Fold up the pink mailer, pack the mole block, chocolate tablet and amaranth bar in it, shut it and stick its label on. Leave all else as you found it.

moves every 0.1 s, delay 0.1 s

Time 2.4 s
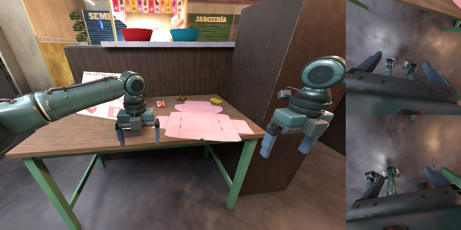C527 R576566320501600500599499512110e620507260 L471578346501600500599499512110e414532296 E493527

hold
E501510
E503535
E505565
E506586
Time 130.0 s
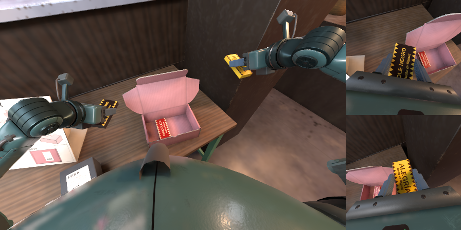C552 R552567359472559576594500535049e625550273 L439591329512571570599500483058e382583245 E495552

R464539491496501499500
R465538490496501498500
R464539490495501498500
R465539491495501499500
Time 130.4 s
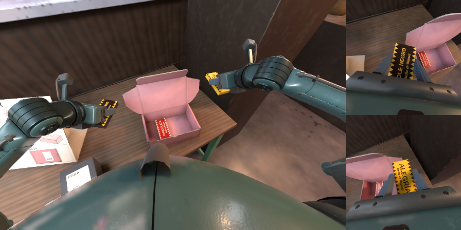C552 R538583355475564573594500533049e616562283 L439591328512571570599500483058e382583245 E495552

R465539491496501499500
R466539491496501499500e472526515
R465539490496501498500e470524514
R465538491496501498500
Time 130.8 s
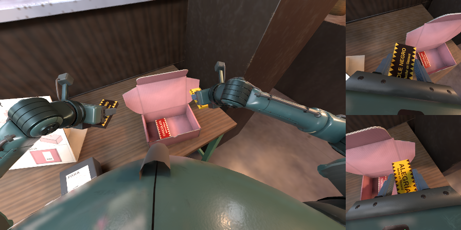C552 R523599352477569569595500531049e604574289 L439590328512571570599500483058e382583245 E495552

R465538491496500499500
R465538491496500499500
R468536491496501499500
R480522494
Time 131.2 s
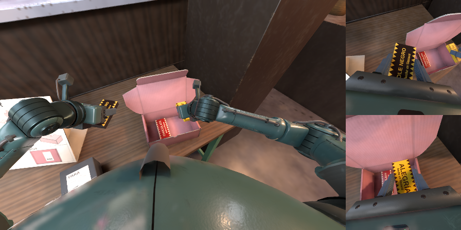C552 R508616349479573565595500530049e590584292 L439591328512571570599500483058e382583244 E495552

R493508497
hold
hold
hold
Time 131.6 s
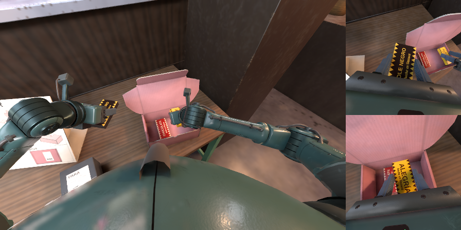C552 R505620347480574564596500529049e588586291 L439591328512571570599500483058e382583244 E495552

hold
R500499501
hold
R500499501
hold
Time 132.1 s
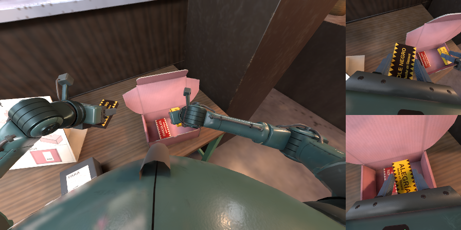C552 R505620348480574564596500529049e588586292 L439591328512571570599500483058e382583244 E495552

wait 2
R497512511
R494525520
R495535515e489507500
R498538505500501500500e492509496
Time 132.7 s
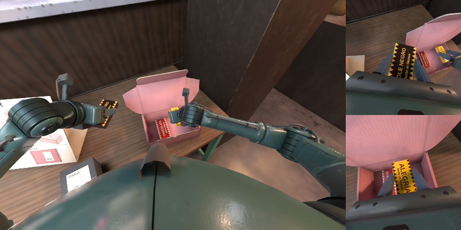C552 R503626353480574564596500529049e585587292 L439591328512571570599500483058e382583244 E495552

R500539500
R499536499
R500527499
R500517499500500500510
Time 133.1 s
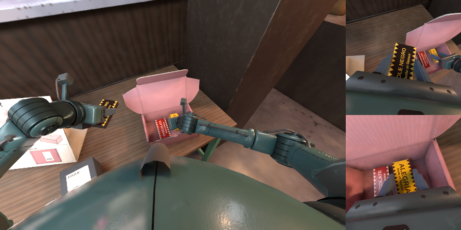C552 R503642354481574564596500528049e582592289 L439591328512571570599500483058e382583245 E495552

R500508499
R500503499
hold
hold
